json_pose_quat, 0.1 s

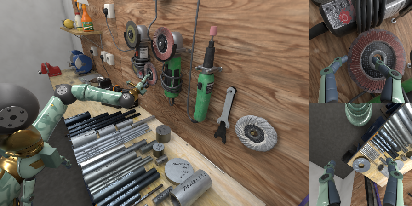R 358 8 307, 0 0 -100, 0 100 0, 83, tips 0 -50 96, 0 49 97. L 431 581 304, 38 89 25, 29 -37 88, 39, tips 0 24 96, 0 -25 97. Camera 578 -135 586, -14 86 -50, 99 15 -1
{"right": {"position": [0.358, 0.008, 0.307], "rotation": [0.001, -0.001, -1.000, 0.001], "gripper": 0.083, "thumb": [0.000, -0.050, 0.096], "index": [0.000, 0.049, 0.097]}, "left": {"position": [0.431, 0.581, 0.304], "rotation": [0.008, -0.247, -0.559, -0.791], "gripper": 0.039, "thumb": [0.000, 0.024, 0.096], "index": [0.000, -0.025, 0.097]}}

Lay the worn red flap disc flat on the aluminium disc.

{"right": {"rotation": [0.000, -0.001, -1.000, 0.000]}, "left": {"position": [0.419, 0.568, 0.304], "rotation": [0.018, -0.256, -0.557, -0.790], "gripper": 0.024, "thumb": [0.000, 0.014, 0.094], "index": [0.000, -0.011, 0.094]}}
